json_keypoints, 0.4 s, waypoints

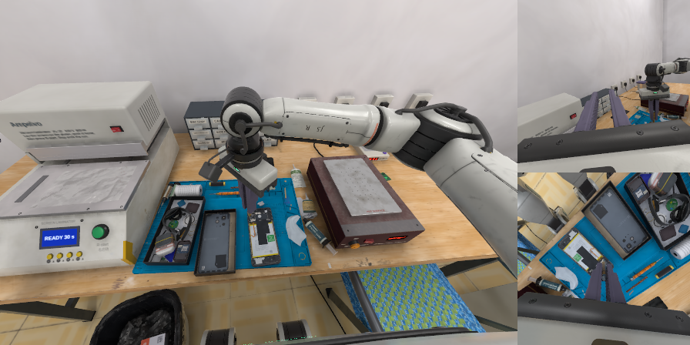R 406 -4 94, 0 0 -100, 77 63 0, 9. L 377 345 354, 73 -68 1, -68 -73 0, 24. Base. Head -5 46. Camera 150 -7 480, 69 -6 -72, -9 -100 0
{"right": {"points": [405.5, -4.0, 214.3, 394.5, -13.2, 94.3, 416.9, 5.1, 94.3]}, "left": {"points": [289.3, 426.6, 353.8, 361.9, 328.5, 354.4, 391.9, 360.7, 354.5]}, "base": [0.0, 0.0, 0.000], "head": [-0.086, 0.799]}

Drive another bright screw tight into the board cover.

{"right": {"points": [405.6, -4.3, 214.3, 406.3, -14.1, 94.2, 405.0, 5.9, 94.3]}, "left": {"points": [289.5, 426.5, 353.6, 362.1, 328.4, 354.2, 392.2, 360.5, 354.3]}, "base": [-0.1, 0.0, 0.000]}
